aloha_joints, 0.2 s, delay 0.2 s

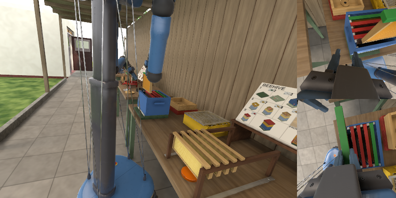R joints -42 9 119 7 -105 -14, 397 104 1082, 21 35 -91, 86 -51 0, 20. L joints 35 0 109 41 -103 -75, 454 305 1011, 39 -50 -77, -79 -61 0, 36. Torso joints 809. Base. Camera -563 -690 1227, 75 59 -29, 64 -76 9
[0.614, 0.006, 1.908, 0.716, -1.804, -1.310, 0.38, -0.730, 0.150, 2.084, 0.125, -1.832, -0.247, 0.21, 0.809, 0.000, 0.000, 0.000]

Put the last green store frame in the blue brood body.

[0.614, 0.005, 1.909, 0.716, -1.804, -1.310, 0.38, -0.718, 0.039, 1.890, 0.130, -1.505, -0.293, 0.01, 0.809, 0.000, 0.000, 0.000]
